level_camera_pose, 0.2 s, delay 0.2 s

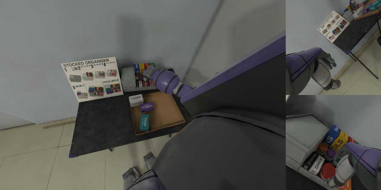R 22 575 542, 0 100 6, -11 -6 99, 42, tips 15 9 125, 15 88 125, 7 44 74, -10 40 66. L -466 535 -199, -18 96 20, 2 21 -98, 40, tips 15 -19 124, 24 -74 125, 6 -75 125, -10 -40 66. Base. Head -35 55. Camera 1416, 0 82 57, 100 0 0
R505644386500600506489494599042t500500500i500500500m500500500r500500500 L383634200482596520502521402040t500500500i500500500m500500500r500500500 B500500500 E500500

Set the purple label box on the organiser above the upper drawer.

R506640367500600505488495599047t500495500i500501501m500500499
